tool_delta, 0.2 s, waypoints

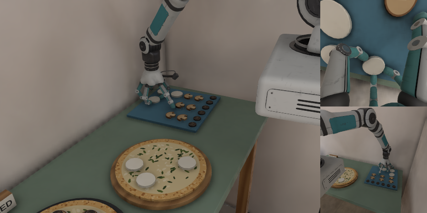R -55 561 1107, 0 100 0, -90 0 -43, 49, tips 0 -33 134, 112 -36 130, 19 26 133, -19 26 133, -109 -35 133. Base. Camera 574, -2 47 88, 100 5 0

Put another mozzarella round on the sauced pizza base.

R500500499500500500485t500502500i496501504m499499499r502498499l499500499
